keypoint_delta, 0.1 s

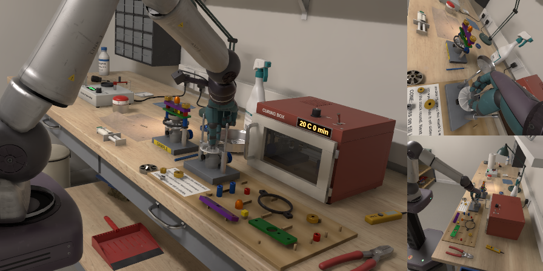R 49 349 1054, 0 100 0, 10 0 99, 16, tips 15 32 124, 25 63 125, 5 64 125, -10 40 62, -21 39 56. Base. Camera 456, 2 31 95, 100 -7 0

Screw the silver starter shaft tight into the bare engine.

R500500500497499516502499485t502518494i498490497m500492497r500500497l500500499 B500500500
